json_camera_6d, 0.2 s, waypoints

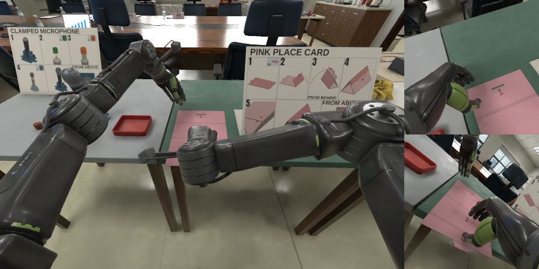R -16 49 509, 1 48 88, 3 -88 48, 43, tips 15 18 124, 21 76 125, 4 76 125, -12 77 122, -28 78 109. L -84 -140 679, 43 84 34, -4 39 -92, 46, tips 15 -16 124, 21 -77 126, 4 -78 125, -12 -78 122, -27 -80 109. Base. Camera 1186, 0 -75 -67
{"right": {"position": [-0.016, 0.049, 0.509], "rotation": [-0.999, -0.021, 0.028, 0.032, -0.877, 0.480], "gripper": 0.043, "thumb": [0.015, 0.018, 0.124], "index": [0.021, 0.076, 0.125], "middle": [0.004, 0.076, 0.125], "ring": [-0.012, 0.077, 0.122], "little": [-0.028, 0.078, 0.109]}, "left": {"position": [-0.084, -0.140, 0.679], "rotation": [0.904, -0.378, -0.200, -0.038, 0.394, -0.918], "gripper": 0.046, "thumb": [0.015, -0.016, 0.124], "index": [0.021, -0.077, 0.126], "middle": [0.004, -0.078, 0.125], "ring": [-0.012, -0.078, 0.122], "little": [-0.027, -0.080, 0.109]}, "base": [0.000, 0.000, 0.000]}

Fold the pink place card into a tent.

{"right": {"position": [-0.016, 0.053, 0.513], "rotation": [-1.000, -0.015, 0.022, 0.024, -0.876, 0.481], "gripper": 0.043, "thumb": [0.015, 0.018, 0.124], "index": [0.021, 0.077, 0.125], "middle": [0.004, 0.075, 0.125], "ring": [-0.012, 0.077, 0.122], "little": [-0.028, 0.078, 0.109]}, "left": {"position": [-0.084, -0.140, 0.679], "rotation": [0.904, -0.378, -0.200, -0.038, 0.394, -0.918], "gripper": 0.046, "thumb": [0.015, -0.016, 0.124], "index": [0.021, -0.077, 0.126], "middle": [0.004, -0.078, 0.125], "ring": [-0.012, -0.078, 0.122], "little": [-0.028, -0.081, 0.109]}, "base": [0.000, 0.000, 0.000]}
